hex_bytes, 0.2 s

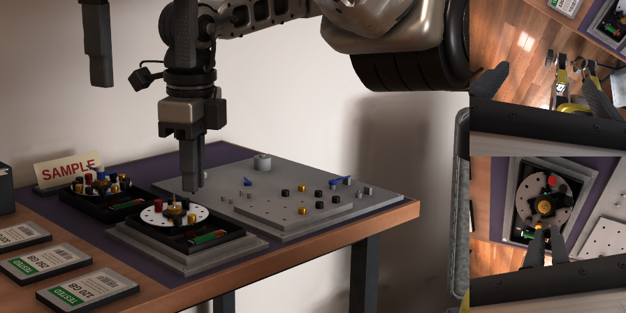R -59 329 996, 1 100 0, 33 0 94, 11. L -85 124 733, 0 100 0, 57 0 82, 110. Base. Camera 1266, 0 28 96, 100 1 0

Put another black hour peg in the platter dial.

8EC6C9855800800800ED3800800800800800800000800800800
